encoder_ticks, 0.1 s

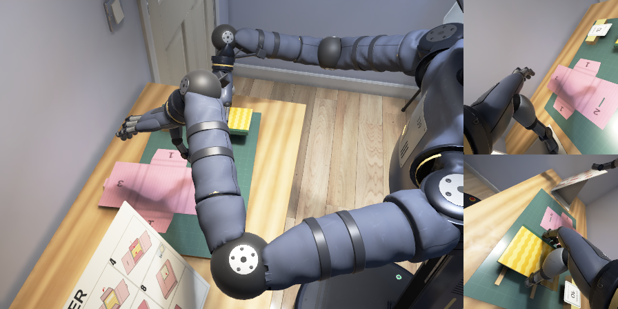R joints 58 29 -44 72 88 -92 -68, 576 -153 76, 0 0 -100, -17 99 0, 96, tips 16 -10 124, 21 101 125, 4 101 125, -13 101 121, -28 94 107. L joints 84 35 -69 98 54 -88 40, 614 144 224, 4 18 -98, -97 23 1, 96, tips 15 36 106, 21 -130 107, 4 -130 108, -13 -130 104, -31 -125 83. Torso joints 688. Base. Camera 268 675 872, 22 -64 -73, -95 -32 -1
2706,2377,1544,2862,3055,1000,1274,96,16,-10,124,21,101,125,4,101,125,-13,101,121,-28,94,107,3001,2444,1264,3162,2664,1043,2499,96,15,36,106,21,-130,107,4,-130,108,-13,-130,104,-31,-125,83,688,0,0,2048

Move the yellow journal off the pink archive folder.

2710,2430,1569,2847,3081,966,1232,81,15,11,127,21,88,127,4,94,126,-12,98,123,-28,94,108,2967,2403,1187,3115,2583,1144,2404,96,15,36,106,21,-130,107,4,-130,108,-13,-131,104,-31,-125,83,688,0,0,2048
